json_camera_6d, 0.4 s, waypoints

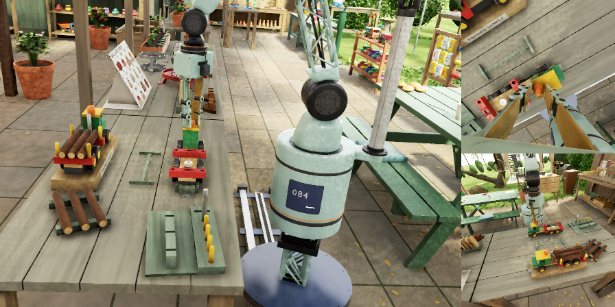R -141 -123 1519, -7 91 40, 56 -29 77, 35. Base. Camera 667, 7 -91 -40
{"arm": {"position": [-0.141, -0.123, 1.519], "rotation": [-0.822, -0.280, 0.495, 0.564, -0.292, 0.772], "gripper": 0.035}, "base": [0.000, 0.000, 0.000]}

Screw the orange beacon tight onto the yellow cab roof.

{"arm": {"position": [-0.140, -0.123, 1.519], "rotation": [-0.996, -0.047, -0.076, -0.051, -0.403, 0.914], "gripper": 0.035}, "base": [0.000, 0.000, 0.000]}
